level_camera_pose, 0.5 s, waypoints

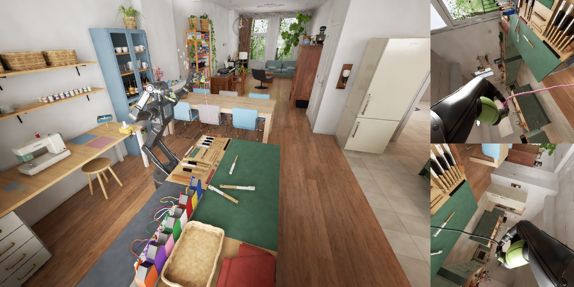R -349 451 1513, 71 44 -55, 61 0 79, 1, tips 15 36 124, 16 60 125, 7 45 62, -10 43 56, -22 42 51. L -113 454 2252, 90 43 2, -3 1 100, 1, tips 15 -36 124, 16 -59 125, 6 -45 62, -10 -43 56, -22 -42 50. Base. Camera 1077, -1 51 86, 100 2 0
R413613628571544445561500579001t500500500i500500500m500500500r500500500l500500500 L472614813590543502497501600001t500500500i500500500m500500500r500500500l500500500 B500500500

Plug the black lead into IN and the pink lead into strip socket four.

R413613628571544445561500579000t501510497i501490497m500500501 L472614813590543503497501600000t501490497i501509497 B506379499
